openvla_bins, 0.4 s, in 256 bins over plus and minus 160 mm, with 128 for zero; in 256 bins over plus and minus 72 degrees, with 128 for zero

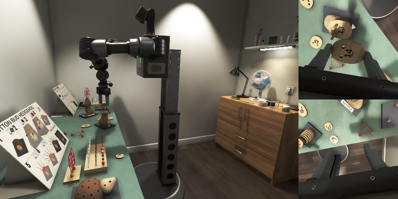R -434 -157 1397, -3 98 22, -34 -21 92, 66. L -337 30 1146, -2 97 22, 78 16 -61, 70. Base. Camera 480, 2 -98 -22

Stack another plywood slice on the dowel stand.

128 128 128 128 128 128 153 124 129 154 127 128 127 139 128 128 128
